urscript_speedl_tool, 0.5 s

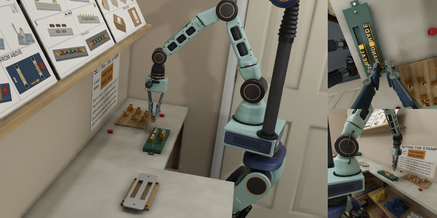R 25 736 1911, 0 100 1, -98 0 19, 15. Base. Camera 1665, 3 35 94, 100 -10 0

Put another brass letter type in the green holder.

speedl(in_tool([0.144, -0.100, 0.062, 0.00, 0.00, 0.00]), a=5)
rq_move(234)
set_base([0.000, 0.000, 0.000])
